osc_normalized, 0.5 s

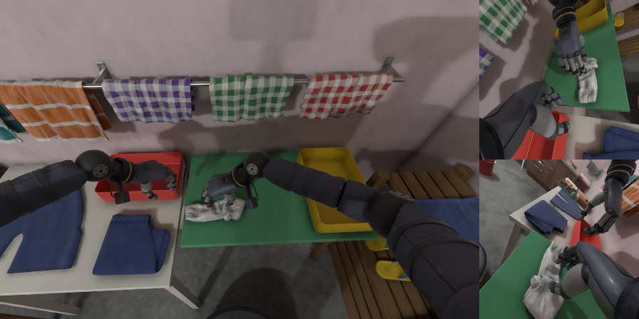R 474 65 886, 1 5 -100, -1 100 5, 38, tips 15 20 124, 21 73 125, 4 73 125, -13 74 121, -28 76 109. L 488 240 943, 0 0 -100, -61 79 0, 38, tips 15 -21 124, 21 -74 125, 4 -73 125, -13 -74 121, -28 -75 109. Base. Head 0 50. Camera 127 0 1529, 64 0 -77, 0 -100 0

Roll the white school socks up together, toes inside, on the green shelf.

[0.009, -0.240, -0.027, 0.024, 0.004, -0.247, 0.15, -0.001, -0.006, 0.000, 0.000, 0.006, 0.000, 0.000, 0.007, 0.001, 0.000, 0.006, 0.000, -0.001, 0.007, 0.000, 0.000, 0.000, 0.000, 0.000, 0.000, 0.000, 0.22, 0.000, 0.000, 0.000, 0.000, 0.000, 0.000, 0.000, 0.000, 0.000, 0.000, 0.000, 0.000, 0.000, 0.000, 0.000, 0.000, 0.000, 0.000, 0.000, 0.000]
